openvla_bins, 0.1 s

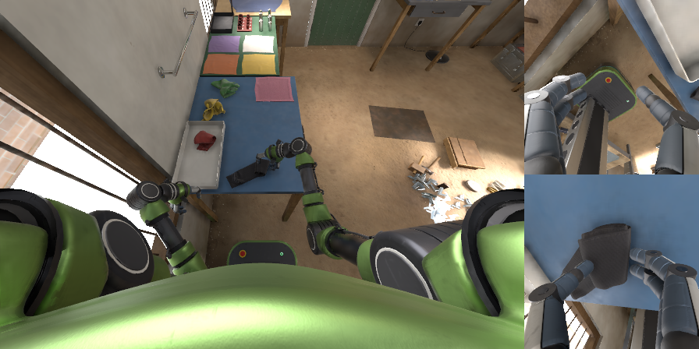R 17 -52 890, -35 35 87, 91 34 22, 47, tips 0 -33 145, 12 31 147, -12 32 147. L -312 122 760, 0 45 89, 71 -63 32, 65, tips 0 42 146, 12 -41 147, -12 -41 147. Base. Head 0 63. Camera 1575, 0 -45 -89

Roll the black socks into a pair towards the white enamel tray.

128 130 132 128 128 128 96 128 128 128 128 128 128 128 128 128 128 128 128 128 128 128 133 128 128 128 128 128 128 128 128 128 128 128 128 128 128
